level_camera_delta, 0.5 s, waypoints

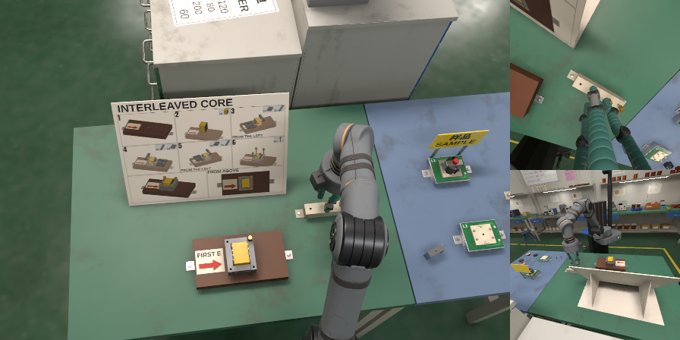R 251 1210 523, 0 100 0, 13 0 99, 31. Base. Camera 2088, 5 89 45, 100 -5 0

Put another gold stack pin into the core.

R501521500500500500492
